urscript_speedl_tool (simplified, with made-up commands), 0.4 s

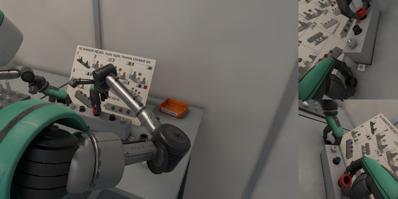R -187 495 768, 0 100 0, -41 0 91, 25, tips 15 26 124, 24 67 125, 6 65 125, -10 40 62, -21 40 56. L -373 580 858, 0 100 0, -92 0 -39, 25, tips 15 -26 124, 25 -66 125, 6 -66 125, -10 -43 55, -22 -42 51. Base. Camera 598, 3 50 87, 100 -5 0

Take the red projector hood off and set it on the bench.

right: speedl(in_tool([0.000, -0.001, -0.013, 0.00, 0.00, 0.00]), a=5)
right: rq_move(227)
right: set_thumb([-0.001, 0.006, -0.002])
right: set_index([0.000, -0.005, -0.002])
right: set_middle([0.000, -0.005, -0.002])
right: set_ring([0.000, 0.000, -0.006])
right: set_little([-0.001, -0.001, -0.007])
left: speedl(in_tool([0.000, 0.000, 0.000, 0.00, 0.00, 0.00]), a=5)
left: rq_move(228)
left: set_thumb([0.002, -0.002, 0.000])
left: set_index([-0.002, 0.000, 0.002])
left: set_middle([0.000, 0.001, 0.001])
left: set_ring([0.000, 0.000, 0.000])
left: set_little([0.000, 0.000, 0.000])
set_base([0.000, 0.000, 0.000])
